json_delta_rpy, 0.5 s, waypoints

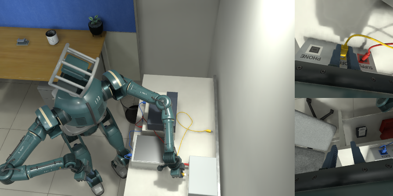R 354 -172 143, 21 26 -94, -78 63 0, 34. L 619 257 65, 21 24 -95, -74 68 1, 16. Base. Camera 1101 -257 1680, -51 34 -79, 59 80 -4

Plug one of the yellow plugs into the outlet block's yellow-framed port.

{"right": {"position": {"x": 0.1, "y": 0.1, "z": -0.1}}, "left": {"position": {"x": 8.0, "y": 3.3, "z": -14.2}, "rotation": {"roll": 0.6, "pitch": -0.9, "yaw": 0.1}, "grip": 0.00}, "base": {"forward": -0.1, "left": -0.1, "turn_left": 0.0}}
